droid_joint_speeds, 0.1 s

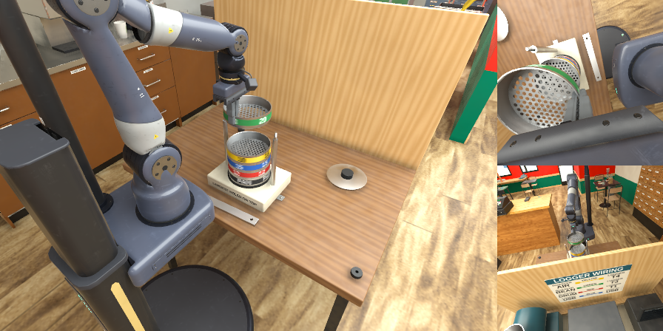R joints 11 -2 111 0 72 -103, 317 -46 314, -1 1 -100, -100 -4 1, 2. Torso joints 556. Base. Camera -257 -542 758, 61 47 -63, 60 -80 -1

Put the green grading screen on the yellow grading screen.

[0.03, 0.47, 0.40, 0.02, -0.82, 0.02, 1.00, 0.000, 0.000, 0.000, 0.00]
